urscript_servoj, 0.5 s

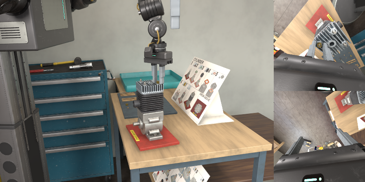R joints 128 25 -128 83 -75 36 141, 585 -294 497, 0 0 -100, 0 100 0, 110. L joints 103 -4 -127 85 -53 16 -125, 529 21 262, 0 0 -100, -81 58 0, 23. Torso joints 915. Base. Camera 567 -980 518, -12 95 -29, 99 12 -4
servoj([2.2278, 0.4408, -2.2409, 1.4442, -1.3018, 0.6241, 2.4581]) # right
rq_move(0) # right
servoj([1.8058, -0.0778, -2.2172, 1.4863, -0.9273, 0.2859, -2.1859]) # left
rq_move(201) # left
set_torso([0.915])
set_base([0.000, 0.000, 0.0000])

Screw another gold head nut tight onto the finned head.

servoj([2.2287, 0.4408, -2.2396, 1.4469, -1.3023, 0.6235, 2.4606]) # right
servoj([1.8595, -0.0314, -2.1724, 1.5624, -0.9608, 0.2872, -2.0954]) # left
